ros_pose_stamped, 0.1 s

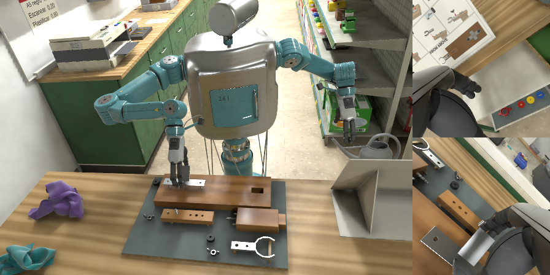R 489 -226 108, -1 2 -100, 97 -22 -2, 87, tips 15 -4 125, 21 98 125, 4 97 126. L 330 388 82, -13 0 -99, -99 0 13, 96, tips 15 12 123, 21 -106 124, 4 -106 125. Base. Camera 1286 -90 812, -81 -4 -58, 5 99 -13
right_pose: {position: {x: 0.4890, y: -0.2262, z: 0.1081}, orientation: {x: -0.782, y: -0.623, z: 0.000, w: 0.010}}
right_gripper: {position: 0.0867}
right_thumb: {thumb_x: 0.0152, thumb_y: -0.0040, thumb_z: 0.1245}
right_index: {index_x: 0.0214, index_y: 0.0982, index_z: 0.1253}
right_middle: {middle_x: 0.0041, middle_y: 0.0971, middle_z: 0.1255}
left_pose: {position: {x: 0.3298, y: 0.3877, z: 0.0821}, orientation: {x: 0.705, y: -0.706, z: -0.044, w: 0.047}}
left_gripper: {position: 0.0960}
left_thumb: {thumb_x: 0.0151, thumb_y: 0.0120, thumb_z: 0.1231}
left_index: {index_x: 0.0212, index_y: -0.1057, index_z: 0.1242}
left_middle: {middle_x: 0.0041, middle_y: -0.1062, middle_z: 0.1253}
base: {forward: 0.0000, left: 0.0000, turn_left: 0.000}

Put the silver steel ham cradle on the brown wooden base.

right_pose: {position: {x: 0.4895, y: -0.2264, z: 0.1041}, orientation: {x: -0.784, y: -0.620, z: -0.001, w: 0.020}}
right_gripper: {position: 0.0720}
right_thumb: {thumb_x: 0.0154, thumb_y: 0.0070, thumb_z: 0.1259}
right_index: {index_x: 0.0212, index_y: 0.0912, index_z: 0.1264}
right_middle: {middle_x: 0.0041, middle_y: 0.0941, middle_z: 0.1257}
